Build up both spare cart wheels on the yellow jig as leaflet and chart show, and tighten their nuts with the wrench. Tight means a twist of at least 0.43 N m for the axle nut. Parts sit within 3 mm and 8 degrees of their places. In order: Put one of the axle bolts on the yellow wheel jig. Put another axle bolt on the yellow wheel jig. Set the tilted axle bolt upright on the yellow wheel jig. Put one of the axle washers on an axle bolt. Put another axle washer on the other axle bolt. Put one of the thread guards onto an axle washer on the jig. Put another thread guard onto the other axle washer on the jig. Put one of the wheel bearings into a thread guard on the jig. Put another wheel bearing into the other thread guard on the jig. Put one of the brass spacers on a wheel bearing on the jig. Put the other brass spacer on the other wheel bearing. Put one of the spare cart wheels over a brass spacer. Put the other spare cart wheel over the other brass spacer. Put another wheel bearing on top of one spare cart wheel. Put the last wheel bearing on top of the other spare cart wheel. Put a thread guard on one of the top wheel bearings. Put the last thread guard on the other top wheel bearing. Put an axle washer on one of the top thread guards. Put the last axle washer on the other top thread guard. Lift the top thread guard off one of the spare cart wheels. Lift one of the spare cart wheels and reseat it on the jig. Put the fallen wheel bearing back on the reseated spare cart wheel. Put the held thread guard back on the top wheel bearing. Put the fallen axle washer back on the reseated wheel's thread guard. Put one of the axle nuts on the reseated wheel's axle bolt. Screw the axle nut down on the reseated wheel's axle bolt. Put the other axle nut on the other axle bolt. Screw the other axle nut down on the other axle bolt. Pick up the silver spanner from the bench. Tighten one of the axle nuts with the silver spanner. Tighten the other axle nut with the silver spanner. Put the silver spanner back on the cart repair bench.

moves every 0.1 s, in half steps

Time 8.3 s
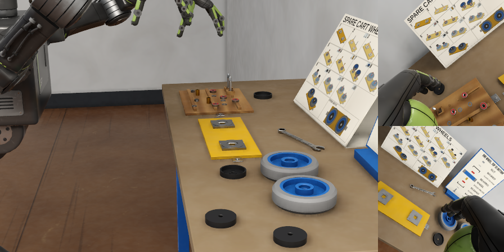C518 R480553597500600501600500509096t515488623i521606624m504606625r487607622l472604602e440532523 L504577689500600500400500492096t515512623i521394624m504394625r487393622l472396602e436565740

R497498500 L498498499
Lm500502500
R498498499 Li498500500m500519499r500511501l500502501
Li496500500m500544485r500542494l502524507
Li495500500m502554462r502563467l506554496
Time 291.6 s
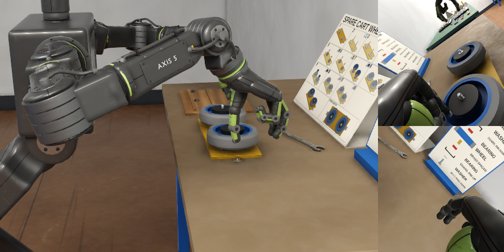C518 R527597527500600501593499536065t515507624i524587625m507587625r490540566l479539559e445571476 L526618646513593465467538587000t521456580i518454624m506456574r490460566l478461560e456586732

Li499497501
L500498503
Li499496501
L502498501
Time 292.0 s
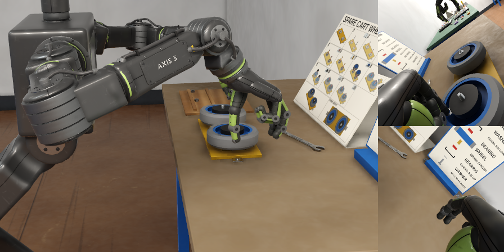C518 R527597527500600501593499536065t515507624i524587625m507587625r490540566l479539559e445571476 L526618646513593465467538587000t521456580i517453624m506456574r490460566l478461560e456586732

L502498501i499496501
L500498503
L502498504
Li499495502
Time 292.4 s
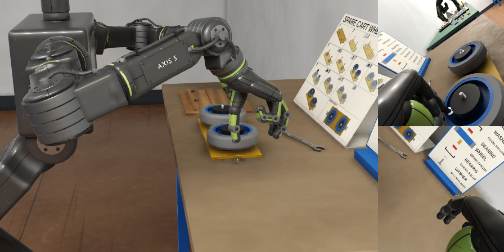C518 R528597527500600501593499536065t515507624i524587625m507587625r490540566l479539559e445571476 L527618646513593465467538587000t521456580i517453624m506456574r490460566l478461560e456586731

L502500501
L502500501
hold
L499498502i499500500
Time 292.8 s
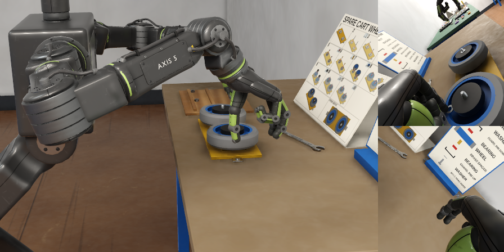C518 R528597527500600501593499536065t515507624i524587625m507587625r490540566l479539559e445571476 L528618646513593465467538587000t521456580i517449626m506456574r490460566l478461560e457586731

Li500501500
Li500502499
Li500501500
hold
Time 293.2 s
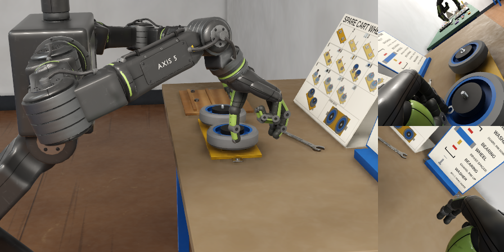C518 R528597527500600501593499536065t515507624i524587625m507587625r490540566l479539559e445571476 L528618646513593465467538587000t521456580i517450625m506456574r490460566l478461560e457586731

L499500502i500503499
Li500501500
Li500501500
hold
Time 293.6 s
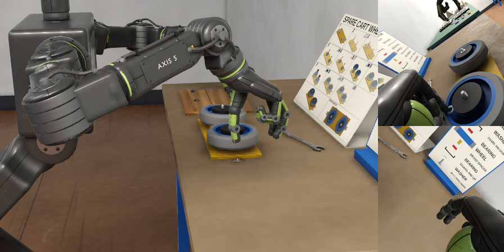C518 R528597527500600501593499536065t515507624i524587625m507587625r490540566l479539559e445571476 L528618646513593465467538587000t521456580i517450625m506456574r490460566l478461560e457586731

L502498501i500502499
L503498502
hold
L500500503i499499500
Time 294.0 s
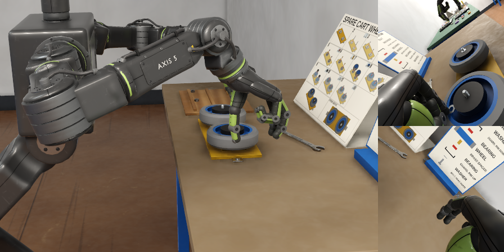C518 R528597527500600501593499536065t515507624i524587625m507587625r490540566l479539559e445571476 L529618647513593465467538587000t521456580i518454624m506456574r490460566l478461560e457586731

L500500503
hold
Li499498501
Lt500499500
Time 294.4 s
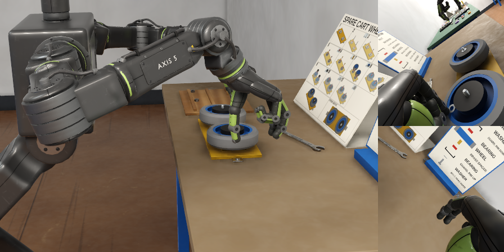C518 R528597527500600501593499536065t515507624i524587625m507587625r490540566l479539559e445571476 L529618647513593465467538587000t521457580i518455624m506456574r490460566l478461560e457586731

Li499497501
Li499497501
Li499497501
hold
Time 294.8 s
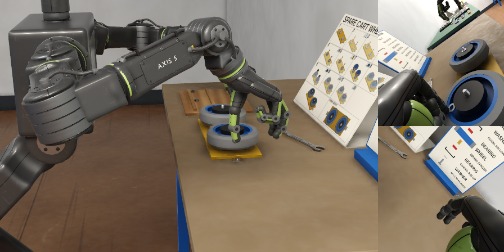C518 R528597527500600501593499536065t515507624i524587625m507587625r490540566l479539559e445571476 L529618647513593465467538587000t521456580i517452625m506456574r490460566l478461560e457586731

L498498499
hold
hold
hold
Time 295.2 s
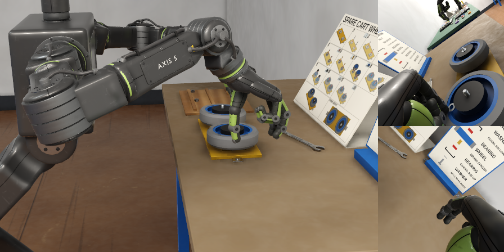C518 R528597527500600501593499536065t515507624i524587625m507587625r490540566l479539559e445571476 L529618647513593465467538587000t521456580i517451625m506456574r490460566l478461560e457586731

L496498499
Li500501500
L494498501
L494498501
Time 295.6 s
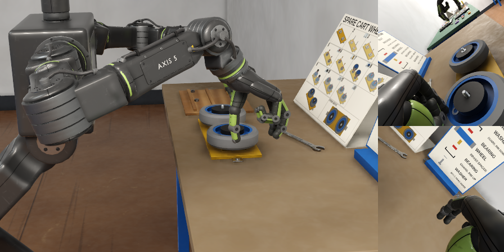C518 R528597527500600501593499536065t515507624i524587625m507587625r490540566l479539559e445571476 L528618646513593465467538587000t521456580i517451625m506456574r490460566l478461560e457586731

L494498498
L494498498i500501500
L493498500
hold
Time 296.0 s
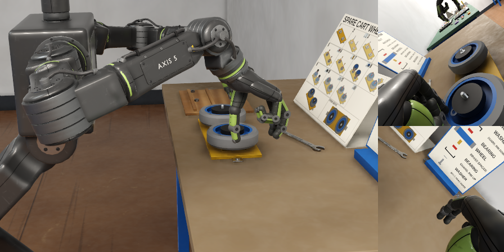C518 R528597527500600501593499536065t515507624i524587625m507587625r490540566l479539559e445571476 L527618646513593465467538587000t521456580i517452624m506456574r490460566l478461560e457586731

L494498501
L496498499
L496500499
hold
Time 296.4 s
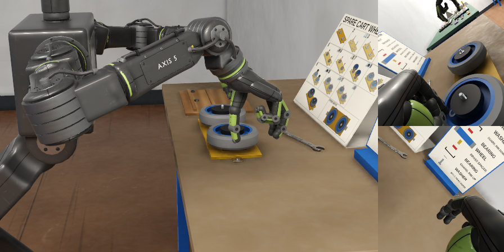C518 R528597527500600501593499536065t515507624i524587625m507587625r490540566l479539559e445571476 L527618646513593465467538587000t521456580i517453624m506456574r490460566l478461560e456586731

hold
hold
L497478500
L496460499502500501500
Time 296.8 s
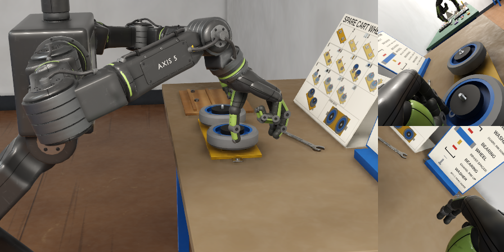C518 R528597527500600501593499536065t515507624i524587625m507587625r490540566l479539559e445571476 L527617646513593465467538587000t521456580i517453624m506456574r490460566l478461560e456585732

L491460496508494503500
L486470492512490507500
L482482491517488510500
L481490488520486510500e512462497
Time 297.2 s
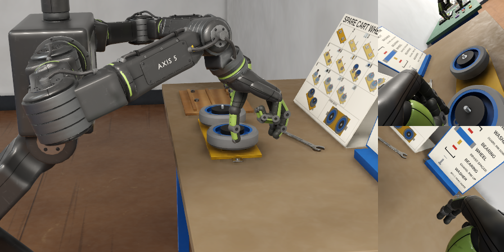C518 R528597527500600501593499536065t515507624i524587625m507587625r490540566l479539559e445571476 L524610644510596474460528587000t521456580i517453624m506456574r490460566l478461560e458580731

L481494488520486510500
L480492490520486510500
L481492488520486510500
L481492488520486510500
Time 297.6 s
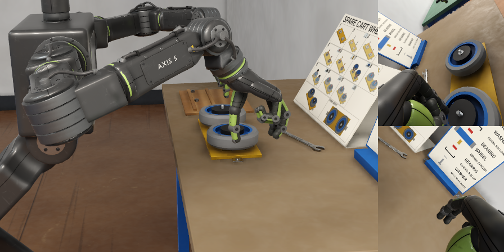C518 R528597527500600501593499536065t515507624i524587625m507587625r490540566l479539559e445571476 L520609642505599490449511585000t521456580i517453624m506456574r490460566l478461560e462572729

L483494490516488509500
L488496493512490507500
L491496498
hold
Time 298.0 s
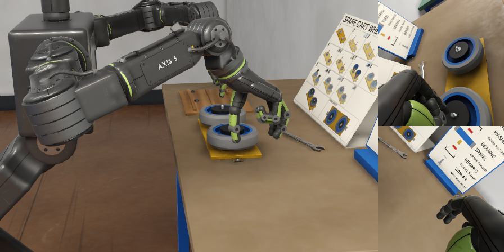C518 R528597527500600501593499536065t515507624i524587625m507587625r490540566l479539559e445571476 L517609641500600499443500582000t521456580i517453624m506456574r490460566l478461560e465569727

L499498502500500500500
hold
Li500499500
Lt500499507i499490503m500500504
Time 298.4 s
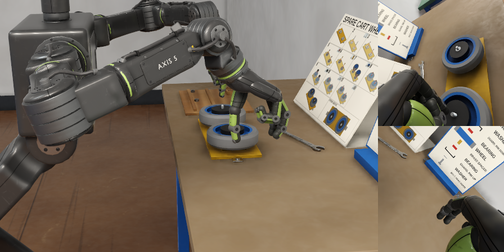C518 R528597527500600501593499536065t515507624i524587625m507587625r490540566l479539559e445571476 L517609641500600500443500582000t521456581i517453624m506456574r490460566l478461560e466569727

Lt498507527i499473505m499495523
Lt496530542i501455503m499472544
Lt495553533i504453497m500446543l501500500
Lt496547515i506469496m501450525
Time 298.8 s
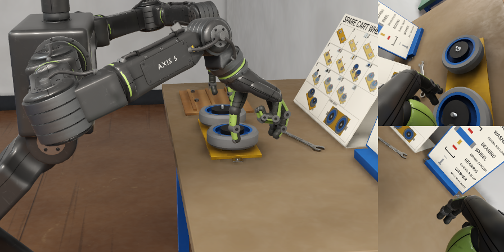C518 R528597527500600501593499536065t515507624i524587625m507587625r490540566l479539559e445571476 L517609641500600500443500582068t516494625i519405627m505417624r490460566l478461560e466569727

Li505484496m501466506
Lt499510498m501485500
Li502497499
Lt500499500i501501500m500500499
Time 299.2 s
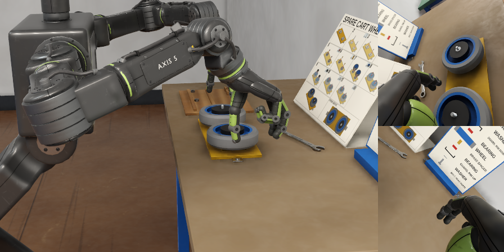C518 R528597527500600501593499536065t515507624i524587625m507587625r490540566l479539559e445571476 L517609641500600500443500582096t515511623i524394624m506395626r490460566l479461560e466569727

Lt500489501i500515501m500511500
Lt500485501i500515501m500512500
Lt500487500i500512500m500512500
Lt500489500m500512500
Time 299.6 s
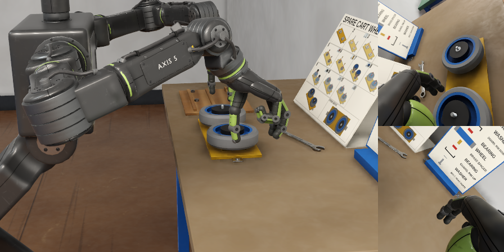C518 R528597527500600501593499536065t515507624i524587625m507587625r490540566l479539559e445571476 L517609641500600500443500582071t515495624i524411625m506409625r490460566l479461560e466569727

Lt500494500i500505500m500505500
Lt500496500i500505500m500505500
Lt500494500i500502500m500502500l500500499
Lt501484499i500506500m500507499r500500498l500500498
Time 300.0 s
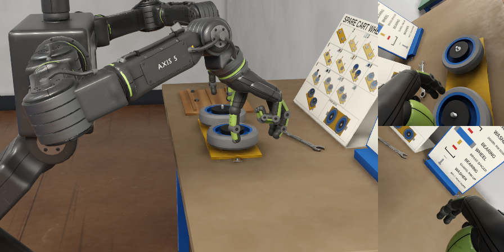C518 R528597527500600501593499536065t515507624i524587625m507587625r490540566l479539559e445571476 L517609641500600500443500582058t515488624i524415625m506415625r490460566l478461559e466569727

L496504502t500494500i500504500m500503500r500500499l500500499
L496514502t500505500i501500500m500499500r500500501l501500501
L499514502i500497500m500498500
L499506502t500507500
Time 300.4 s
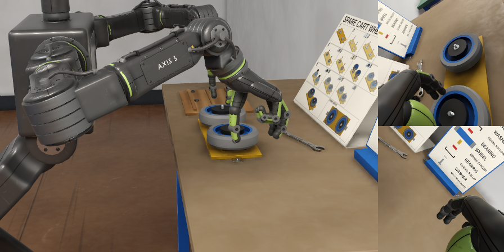C518 R528597527500600501593499536065t515507624i524587625m507587625r490540566l479539559e445571476 L517611641500600499443500582057t515488624i524417625m506417625r490460566l479461560e465570727

hold
hold
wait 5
L498512503t500498500i500501500
L498526503t500493500i500503500m500502500r500500499l500500499
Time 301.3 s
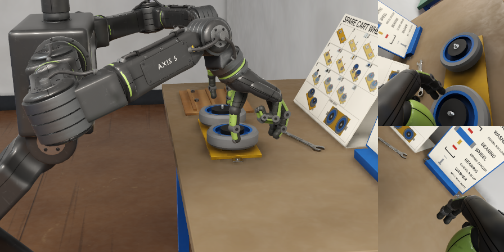C518 R528597527500600501593499536065t515507624i524587625m507587625r490540566l479539559e445571476 L517612641500600500443500582059t515490624i524416625m506417625r490460566l479461560e465571727

L499528502t500499500i500501500m500500501r500501500
L499520502i500501500m500501500r500501500
L499514502r500500501
L497510500r500499500l500500501
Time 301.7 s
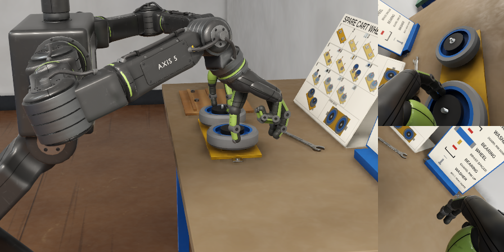C518 R528597527500600501593499536065t515507624i524587625m507587625r490540566l479539559e445571476 L517618641500600499443500582056t515488624i524418625m506418625r490460566l479461559e465573727

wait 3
L498502503
Lm500499501
hold
hold
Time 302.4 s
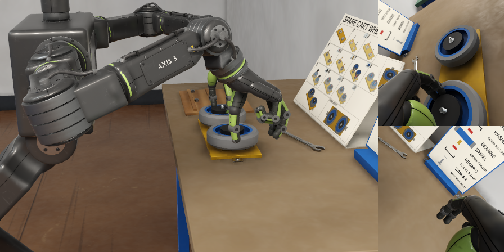C518 R527597527500600501593499536065t515507624i524587625m507587625r490540566l479539559e445571476 L517618641500600499443501582055t515488624i524418625m506418625r490459566l478461560e465573727

Lt500495500i500505500m500505500
hold
L499502502t501500500i500499500m500502500
Lt501495500i500501500l500500499
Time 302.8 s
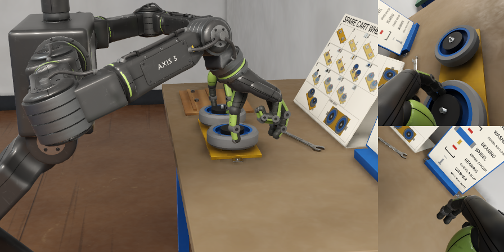C518 R528597527500600501593499536065t515507624i524587625m507587625r490540566l479539559e445571476 L517618641500600499443500582054t515488624i524419625m506420626r490459566l478461560e465573727

Lt501490499i500504500m500503499r500500497l501500498
Lt500487499i500506500m500505499l501500497
L497496500r500500497
L497492500i499507499m500506499r500500497l501499497
